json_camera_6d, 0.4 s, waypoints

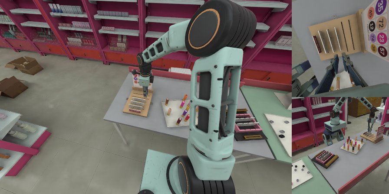R -1 -23 728, 1 63 77, 21 -76 62, 16. Base. Camera 672, 0 -64 -77
{"arm": {"position": [-0.001, -0.023, 0.728], "rotation": [-0.977, -0.157, 0.142, 0.212, -0.758, 0.617], "gripper": 0.016}, "base": [0.000, 0.000, 0.000]}

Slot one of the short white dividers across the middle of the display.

{"arm": {"position": [-0.057, -0.014, 0.765], "rotation": [-0.972, -0.179, 0.150, 0.234, -0.754, 0.614], "gripper": 0.017}, "base": [0.000, 0.000, 0.000]}
